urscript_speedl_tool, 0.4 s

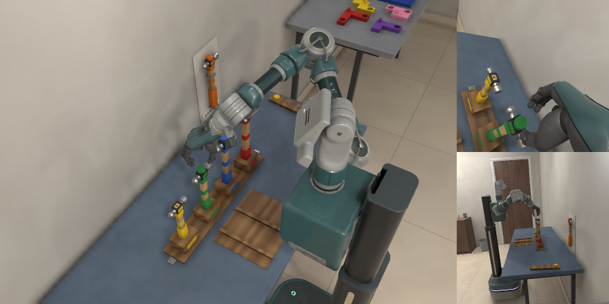R -127 1004 867, -5 100 1, -100 -5 -7, 39, tips 15 20 124, 24 74 125, 6 74 125, -9 40 66, -21 39 60. Base. Camera 1304, -3 74 67, 100 4 0

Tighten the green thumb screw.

speedl(in_tool([0.001, 0.000, 0.022, -0.01, 0.03, -0.55]), a=5)
rq_move(150)
set_thumb([0.000, 0.000, 0.000])
set_index([0.000, 0.000, 0.000])
set_middle([0.000, 0.000, 0.000])
set_ring([0.000, 0.000, 0.000])
set_little([0.000, 0.000, 0.000])
set_base([0.000, 0.000, 0.000])
